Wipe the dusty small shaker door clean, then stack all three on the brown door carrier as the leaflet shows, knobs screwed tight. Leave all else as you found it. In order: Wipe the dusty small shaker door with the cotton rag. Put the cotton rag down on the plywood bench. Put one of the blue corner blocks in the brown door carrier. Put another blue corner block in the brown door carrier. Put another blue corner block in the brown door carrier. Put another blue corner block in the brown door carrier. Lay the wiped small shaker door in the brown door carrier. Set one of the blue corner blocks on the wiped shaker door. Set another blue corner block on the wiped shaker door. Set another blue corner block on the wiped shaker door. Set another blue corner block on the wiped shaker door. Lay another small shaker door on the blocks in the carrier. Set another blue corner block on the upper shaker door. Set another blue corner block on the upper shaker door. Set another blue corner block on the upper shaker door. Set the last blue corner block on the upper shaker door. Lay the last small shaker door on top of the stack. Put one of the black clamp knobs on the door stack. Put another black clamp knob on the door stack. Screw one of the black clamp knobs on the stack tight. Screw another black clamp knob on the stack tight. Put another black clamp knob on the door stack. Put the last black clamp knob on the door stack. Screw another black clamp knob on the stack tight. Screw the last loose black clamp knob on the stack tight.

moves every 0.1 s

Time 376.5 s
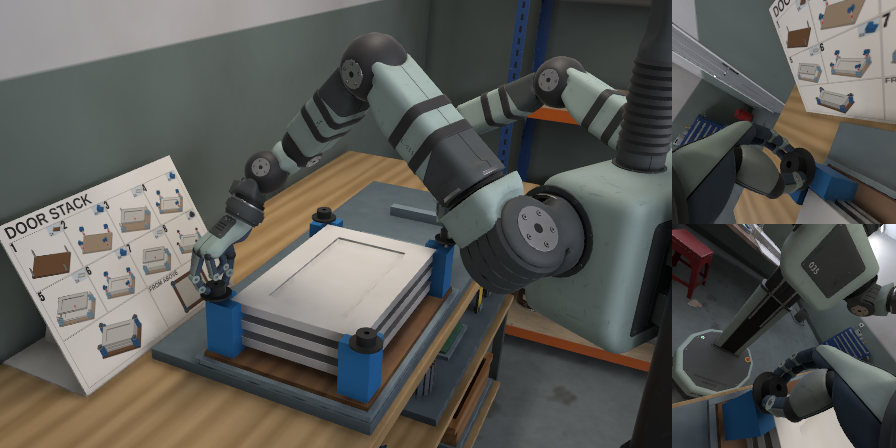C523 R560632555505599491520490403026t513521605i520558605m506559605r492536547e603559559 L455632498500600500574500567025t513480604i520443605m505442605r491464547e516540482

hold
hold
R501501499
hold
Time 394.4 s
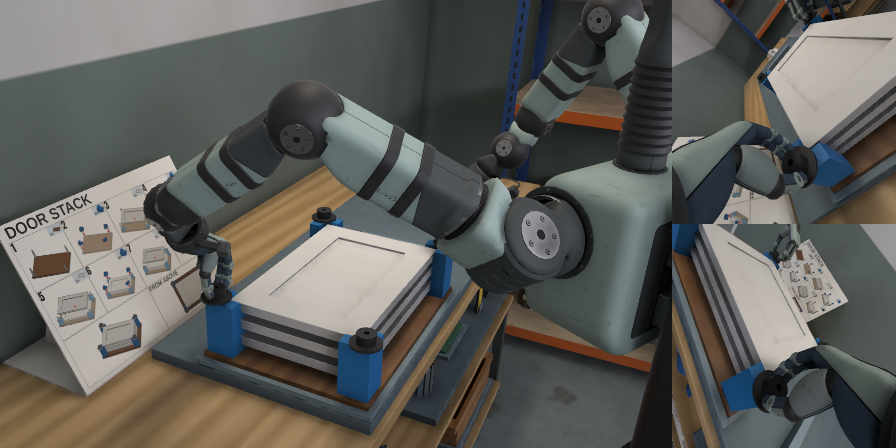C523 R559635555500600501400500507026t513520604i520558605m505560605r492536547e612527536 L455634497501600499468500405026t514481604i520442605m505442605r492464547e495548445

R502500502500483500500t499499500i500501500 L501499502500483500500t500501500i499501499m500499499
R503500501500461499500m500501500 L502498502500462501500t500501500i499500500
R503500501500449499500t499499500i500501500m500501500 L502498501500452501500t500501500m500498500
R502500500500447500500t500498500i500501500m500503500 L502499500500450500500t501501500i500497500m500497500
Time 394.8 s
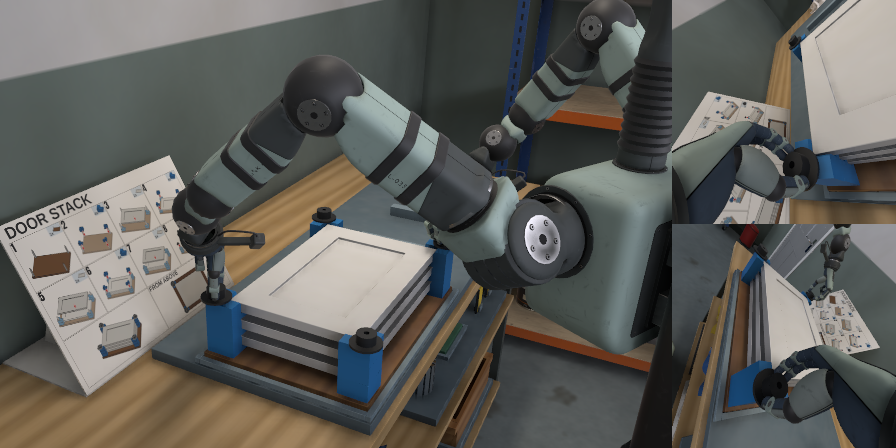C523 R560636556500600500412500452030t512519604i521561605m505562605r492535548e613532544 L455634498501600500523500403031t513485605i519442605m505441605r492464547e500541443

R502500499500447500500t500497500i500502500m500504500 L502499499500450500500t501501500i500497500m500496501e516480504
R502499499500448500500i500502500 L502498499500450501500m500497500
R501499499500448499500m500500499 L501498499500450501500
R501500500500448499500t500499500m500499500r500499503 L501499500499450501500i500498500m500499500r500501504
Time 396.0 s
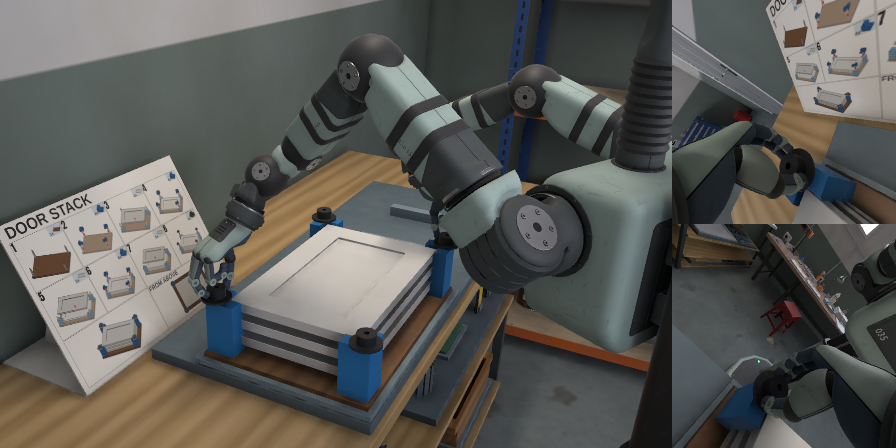C523 R559636556500600499588499453027t513519605i520559606m505559606r492533555e589560545 L455634498499600500574500567028t512482605i519442605m505441605r492466555e515540482

R503499498t501514496i499494498m500493497r500500498 L502499499500498500500t501488497i500504499m500504498r500500498
Rt501520493i499491497m500491496 Lt502478493i499508498m500509497
Rt500517495i499494499m500494498r500500497 Lt502476492i499510497m499511496r500500497
Rt500518495i499494499m500493498 Li499510498m499513496
Rr500500498 Lt502478493i499509498r500500498
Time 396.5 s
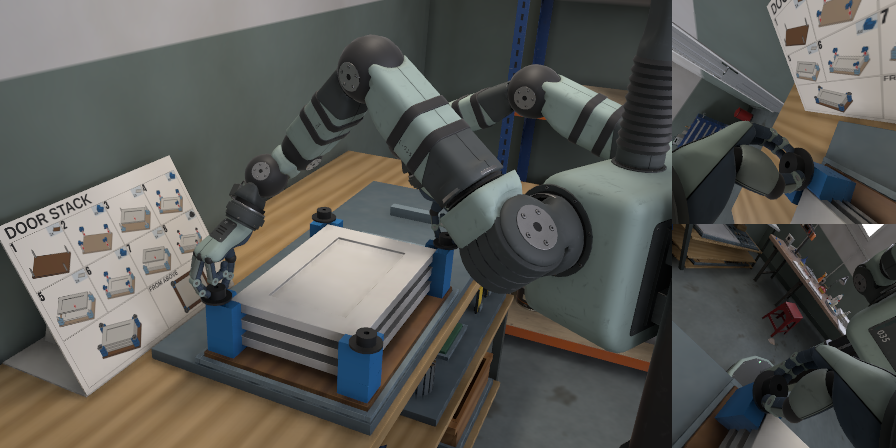C523 R559636556500600500589500454025t514521604i520557605m505558605r492533553e589560544 L455634498500600500574500567024t513478604i520444604m505441605r492466553e515541482

R503499499500510500500t500516495r500500498 L501498498500510500500t502481495i499507499m500510497r500500498
R503500499500531500500t499515496i499495499m500494498r500500498 L501499498500529500500t501485496i499504499m500507498r500500498
R503499498500547501500t500511497i500496499m500495498r500500498 L502499499500544500500t500487497i499503499m501506498r500500498
R503499498499552501500t501512497r500500498 L502499499500550500500t499488497i500502499m501504499r500500498
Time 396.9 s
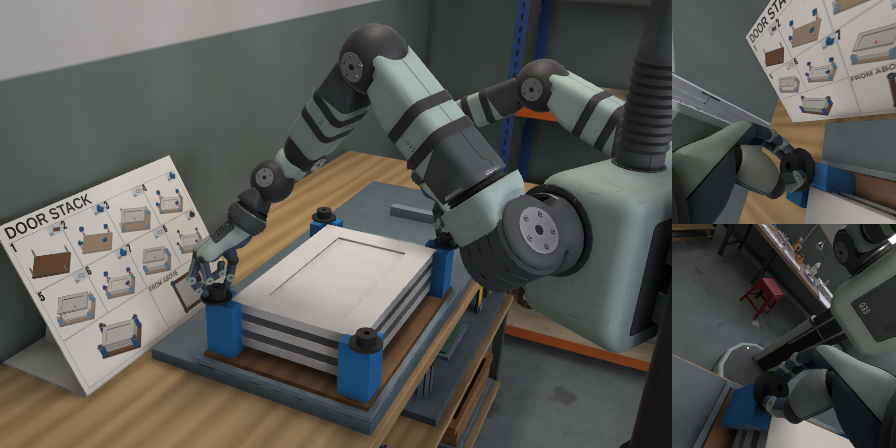C523 R560636556500600500571500430025t512520604i520557605m505559605r492533550e594557549 L455634498500600500590500544024t514480604i520444605m504442605r492466551e516535476

R502499499499553501500r500501498 L501499499501551500500t498490498i500502499r500499498
R501499499500553501500i499497499 L501499499501551500500t498491498m500504499r500499498
R501499499500553501500t503516496i499494499m499492498e523473500 L500499499501551500500t498489497
R501499500500553501500t503517496m499491498r500501499 L500499499501551500500t498488497i499503499m500505498r500499499
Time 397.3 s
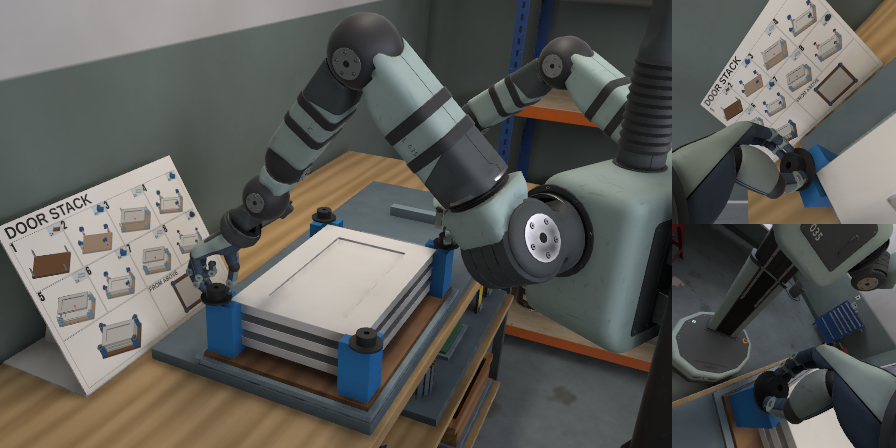C523 R560636556500600500491500400025t512520604i520557605m505559605r492534548e603547552 L455634498501600500592499462025t514480604i520443604m505442605r492465548e511531456

R501499500500552501500t503514497i499494499m500492498 L500499499501551500500t497486496i499504499m500506498
R501499500500552501500t503515496m500491497 L499499500501551500500t498485496
R501499501500552501500t503514496r500501499 L498498500501551500500t498484496i500505499m500507498r500499499
R501499501500552501500t503512497m500492497 L498498501501552501500
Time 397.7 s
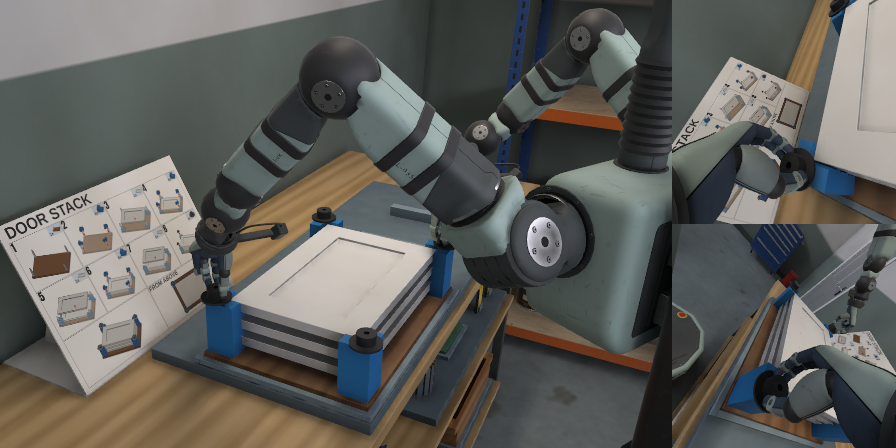C523 R560636555499600500424500435025t512521604i520558605m505559605r492535547e612536548 L456634498502600500542499409024t515480604i520444604m505442605r492464547e503537443

R501499501500553500500t502511498i499494499m500493498 L498498501501552501500t497483495
R501499501500553500500t502510498 L498498502501551501500t496484495m500506498
R501499502500542501500t501506499i500497499m500496499 L498498501501542501500t497491498i499502500m500503499
R502500502501521501500t500501500i500499500m500499500 L498498501501522501500t499499500i500501500m500501500
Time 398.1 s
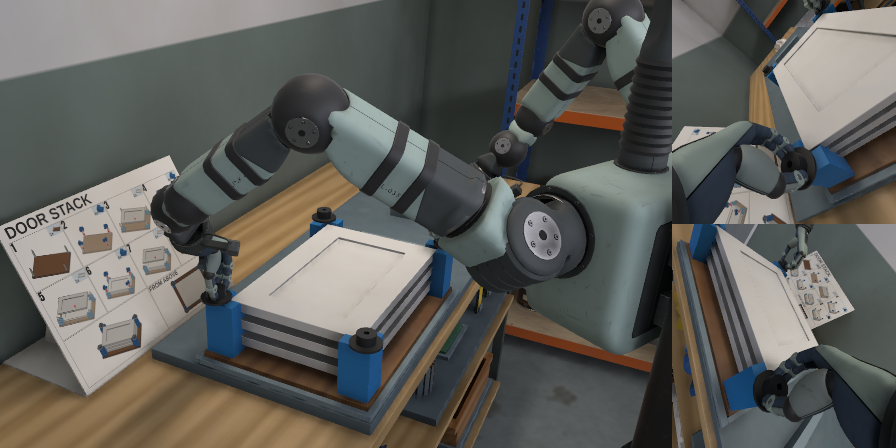C523 R560636555500600500400500502025t513521604i520558606m506560606r492536547e613528537 L455634497501600499473500404024t516480604i520443605m506442605r492463547e496548445

R502500502501496500500t500499500i500500499m500500499 L499499502501497500500t499501500i500500499m499500500
R502500501500471499500i499500500m500501500 L500499503500472500500t499501500m500499500e509486491
R502500501500454499500t499499500i499500500 L501498502499456501500t499500500i500499500
R502500501500447500500t499499499i500501500m500501500 L502498500499450501500t499500500m500498500
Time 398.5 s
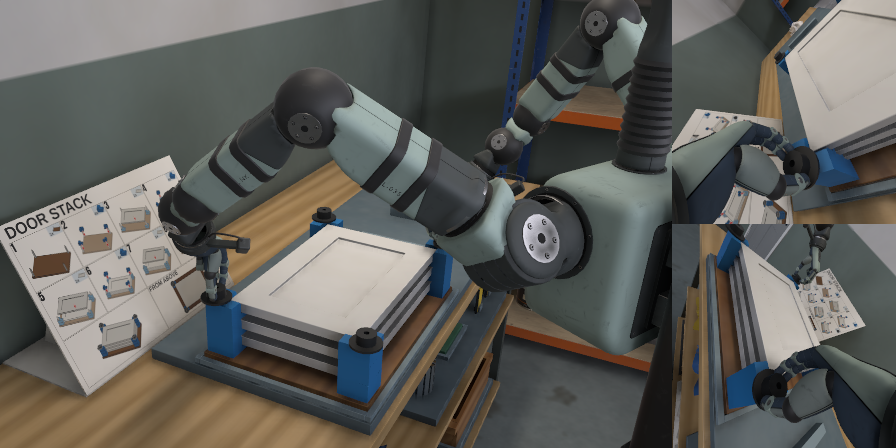C523 R559636556500600500402500480029t514519605i520560606m506561605r492536546e614531543 L455634498501600500495500400029t515484605i521443604m505442605r492463547e499543442

R502500500500446500500t499496500i500503500m500504500 L503498499500449500500t501501500i500497501m500496500
R502500499500447499500 L502499499500449500500m500497500
R501500499500448499500 L501499499500450501500
R501499499500448499500t500499500r500499502 L501499499499450501500
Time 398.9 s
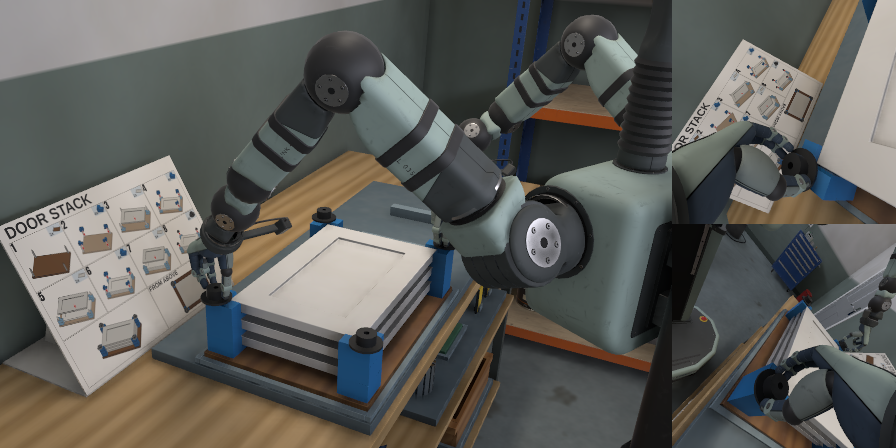C523 R560636556500600500454500411036t513516604i520563606m506565606r492536546e608541551 L455634498501600501572500430034t515485605i521440605m505438605r492463547e507534447

R502500499500448499500m500499500r500499504 L501499500499450501500t499500500i500498500m500499500r500502504
R502500499500448499500t500499500r500499504 L501499500499450501500t498500500r500503505
R501500499500448499500r500499505 L502499500500449501500i499498500m500499500r500502506
R501499499500448499500r500499505 L501499500500449501500i499498500r500501505
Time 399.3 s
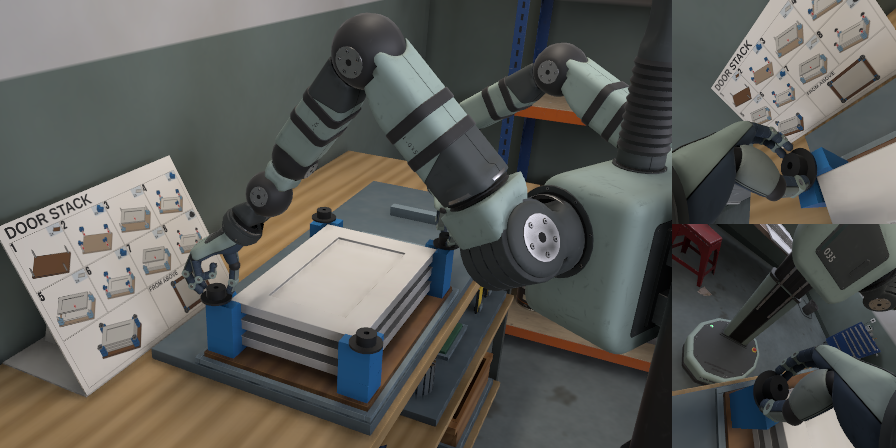C523 R560636556500600499530500405036t513515604i520564606m506564606r492535551e599553552 L455634498500600501600500497035t514485605i520438605m505437605r492466551e514532466

R502499499500448499500t500503500i500496500m500496500r500499504 L501499499500449500500t499496499i500503500m500503500r500500504
R502500499501449500500t500505500i500494500m500494500 L501499499500449500500t499494499i500504500m500504500
R501500498501459500500i500494500m500494500r500500501 L502500500499459500500t499494500i500504500m500504500
R501499498501478499500t500504500 L502500500499479500500t500499500i499500500m499500500
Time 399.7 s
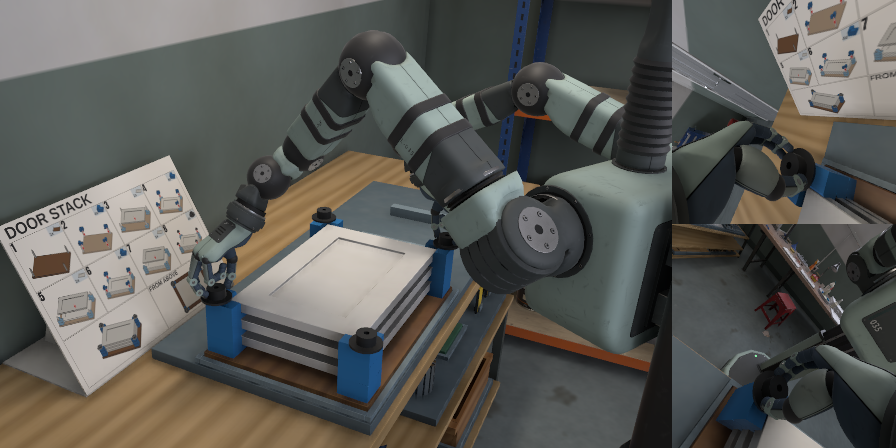C523 R559636556499600499586500449028t513518605i520559606m506559606r492534555e589560545 L455634498500600501578500563029t512482604i520441605m505440605r492466555e515540481

Rt500508498i500496498m500496498 L502499499500494500500t501491498i499503499m500503499r500500499
Rt501516496i499491498m499492497r500500498 Lt502480494i499508498m500508497r500500497
Rt501518495i499491497m499491496 Lt502484496i500507499m500507498
Rt501517495i499492498m500492497r500500497 Lt501485496i500506499m500507498
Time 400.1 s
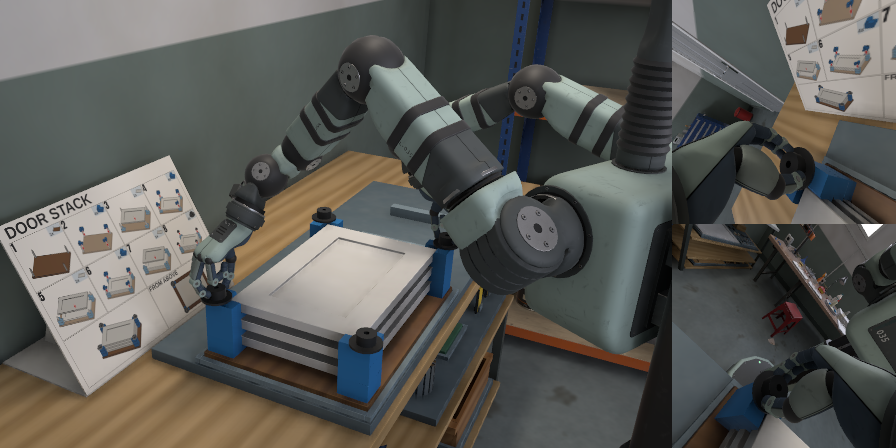C523 R559636556500600500588500453025t513520604i520557605m505558605r492534553e589560544 L455634498500600501574500567025t513479604i520443605m505441605r492466553e515541482

Ri499491498m500492497 Lt501485496i499507499r500500498
Rt500516496i499492498r500500498 Lt501482495i499508498m500509497r500500498
R502500499t500515496r500500498 L500498499t501483495r500500498
Rt500514496i499493498m500493498r500500498 Lt501484496m500508498r500500498
Rt500513497r500500498 Lt501483496r500500498
Rt500512497m500494498r500500498 L501499499t501482495r500499498
R502499499500502500500i499494499r500501498 L501499499500503500500t501483496i499506499r500499498
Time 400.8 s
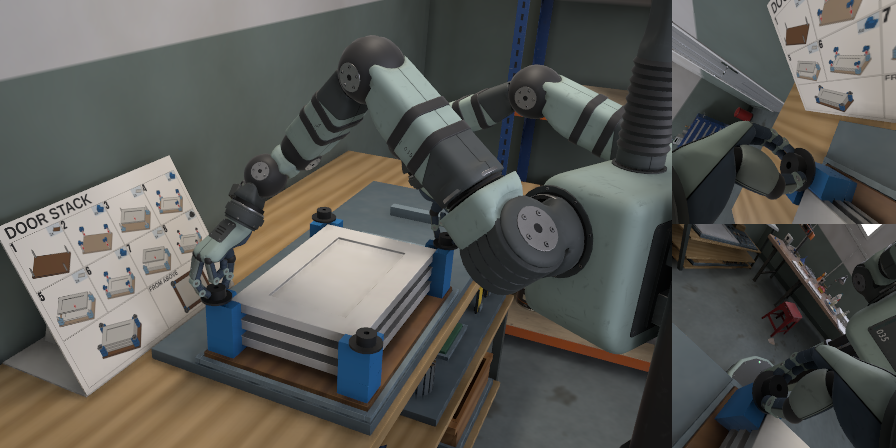C523 R559636556500600500588500453025t513520604i520557605m505558605r492534549e589560544 L455634498500600501574500567024t513480604i520444605m506442605r492466549e515541482

R502500499499519501500 L501499499500519500500t501485496i499505499m499506498
R502500499500540501500 L501499499500538500500t500486497r500499499
R502499499500550501500r500501499 L501499499501548500500t500487497i500504499m500505499e493481466
R502499499500552501500 L501499498501551500500t499488497i500503499m500504499
